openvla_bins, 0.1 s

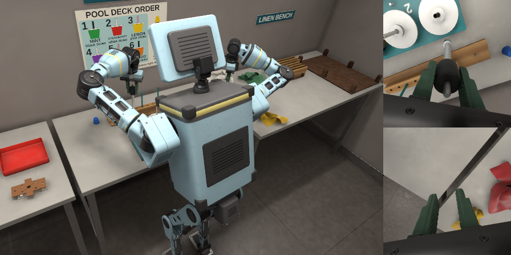R 212 -279 1638, -8 76 65, 13 -63 76, 26. L -315 -195 1487, -9 76 65, -99 -11 -1, 31. Base. Camera 1086, 9 -76 -64

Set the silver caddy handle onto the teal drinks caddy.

128 128 128 128 128 128 60 145 131 122 128 126 127 44 128 128 128
